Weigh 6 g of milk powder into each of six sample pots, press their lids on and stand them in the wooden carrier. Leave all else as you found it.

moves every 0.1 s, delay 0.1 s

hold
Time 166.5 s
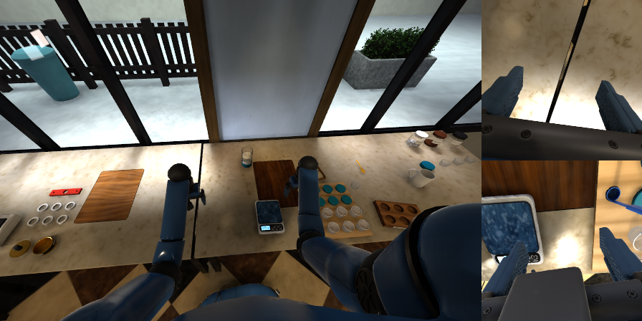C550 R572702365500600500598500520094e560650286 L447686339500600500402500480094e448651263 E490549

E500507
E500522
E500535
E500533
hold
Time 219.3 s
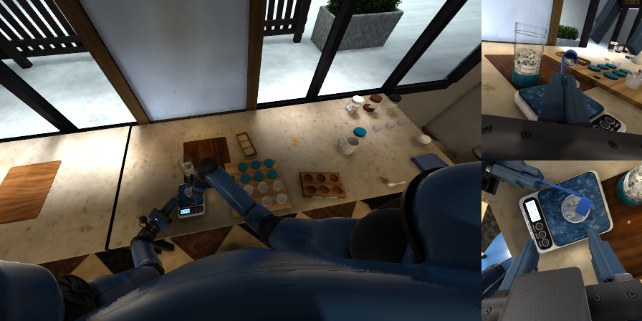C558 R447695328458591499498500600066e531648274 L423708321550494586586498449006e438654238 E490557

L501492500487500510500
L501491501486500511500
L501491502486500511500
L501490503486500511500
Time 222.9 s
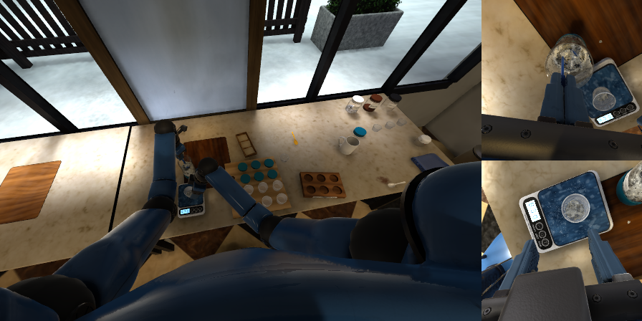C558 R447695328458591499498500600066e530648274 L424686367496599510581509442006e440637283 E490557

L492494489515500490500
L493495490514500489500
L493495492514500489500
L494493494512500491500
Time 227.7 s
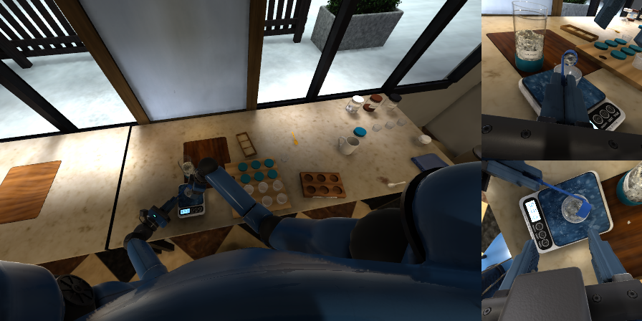C558 R447695328458591499498500600066e530648274 L423708321549518585586501450006e448654231 E490557

hold
hold
L501495500496501503500
L502491501492501507500
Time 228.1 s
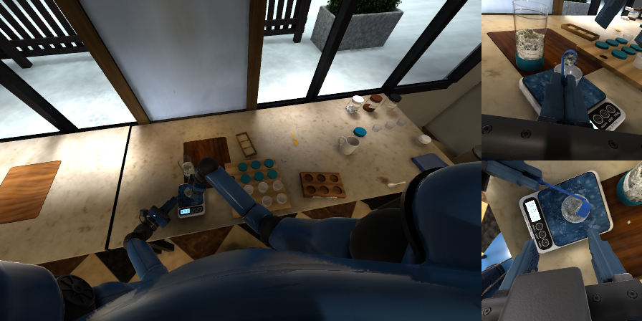C558 R447695328458591499498500600066e531648274 L423708321549518585587501450006e448654231 E490557

L502488502488500509500
L502486502487500510500
L502486504486500511500
L502487505486500511500
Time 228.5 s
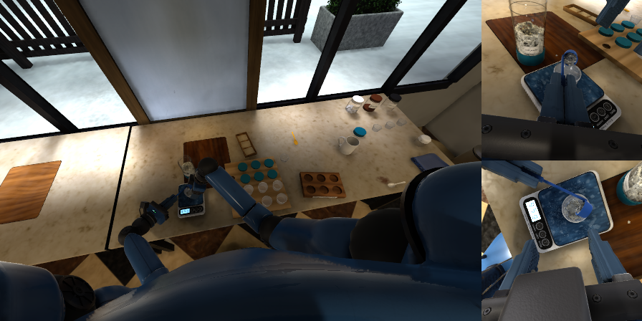C558 R447695328458591499498500600066e530648274 L423703322546538580586503449006e453654227 E490557

L503486505486500511500
L503485506487500510500
L501478511489500509500
L499470517490500507500
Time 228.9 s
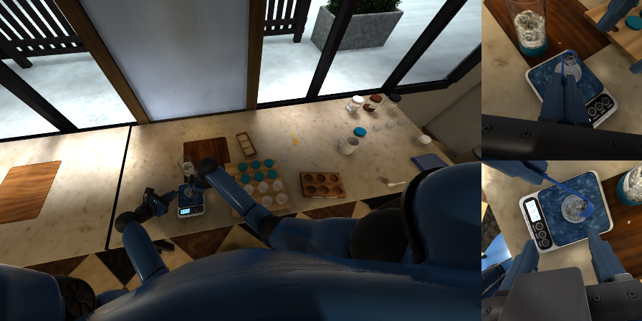C558 R447695328458591499498500600066e530648274 L425697324538561569585506448006e455654224 E490557

L497463523491500507500
L496459527491500507500
L495460530490500507500
L495465534489500508500
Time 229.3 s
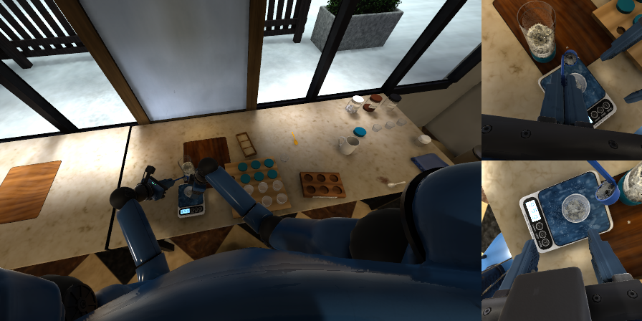C558 R447695328458591499498500600066e530648274 L423681334530575559585508447006e447654233 E490557

L497476540488501509500
L498487545487501510500
L498494545487500510500
L499500540487499510500
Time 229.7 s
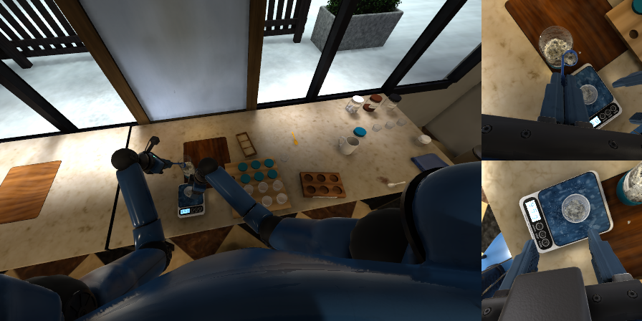C558 R447695328458591499498500600066e530648274 L421671349521586546583509445006e438650257 E490557

L502508528487500511500
L505514517487500511500
L507519511486500511500
L507521508486500511500
